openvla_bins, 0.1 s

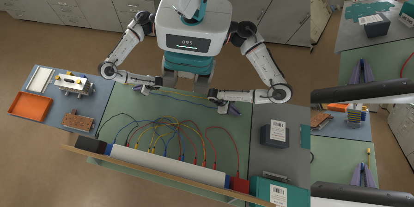R -140 -108 1218, -60 7 80, 30 -90 31, 13. L 516 59 1077, 75 42 52, -30 91 -30, 13. Base. Camera 1096, -11 -35 -93

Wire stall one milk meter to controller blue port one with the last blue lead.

128 136 116 128 127 125 0 123 131 120 129 130 134 0 128 128 128
